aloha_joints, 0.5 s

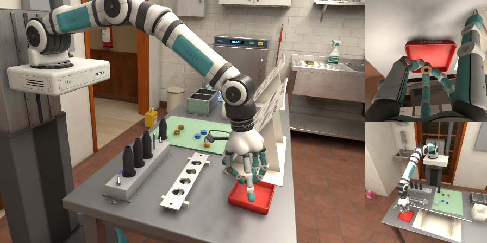R joints 9 67 56 4 45 -41, 810 -108 933, 22 1 -98, 85 48 20, 23, tips 0 -19 147, 105 -34 136, 12 17 147, -12 15 147, -105 -34 136. Torso joints 798. Base. Camera 837 -796 1348, -29 89 -36, 94 33 4
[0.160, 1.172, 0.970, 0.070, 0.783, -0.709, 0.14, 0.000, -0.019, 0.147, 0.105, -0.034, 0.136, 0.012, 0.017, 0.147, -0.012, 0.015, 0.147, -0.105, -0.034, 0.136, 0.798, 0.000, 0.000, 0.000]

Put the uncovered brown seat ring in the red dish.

[0.161, 1.237, 0.860, 0.065, 0.815, -0.731, 0.05, 0.000, -0.014, 0.145, 0.109, -0.035, 0.132, 0.011, 0.015, 0.145, -0.009, 0.013, 0.146, -0.108, -0.035, 0.134, 0.798, 0.000, 0.000, 0.000]
